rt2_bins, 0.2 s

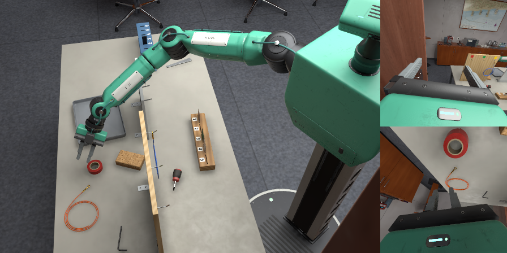R 682 -619 134, 62 19 -76, -63 70 -34, 28. L 415 382 563, 83 -55 -7, -56 -83 -9, 110. Base. Camera 916 298 1348, -41 -49 -77, -76 64 0

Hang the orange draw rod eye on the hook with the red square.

0 137 133 116 141 136 106 191 128 128 128 128 128 128 0 128 128 128
